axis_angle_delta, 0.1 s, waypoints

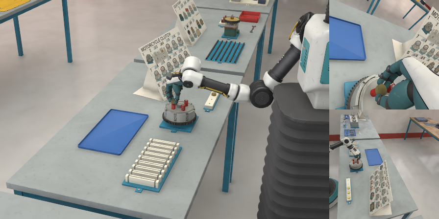R 546 -303 128, 0 1 -100, 62 -79 0, 16, tips 15 30 124, 24 60 125, 6 61 126, -10 41 57, -21 41 52. Base. Camera 482 1543 1054, 5 -88 -47, -100 -6 1

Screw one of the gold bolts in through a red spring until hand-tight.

position: 0.0 0.2 0.1; rotation: 0.00 0.01 -1.00 41.9; gripper: 0.1; thumb: 0.4 2.2 -0.7; index: -0.2 -1.0 -0.4; middle: 0.0 -1.2 -0.5; ring: 0.0 0.2 -0.1; little: 0.0 0.0 0.0
base: 0.1 0.0 0.0
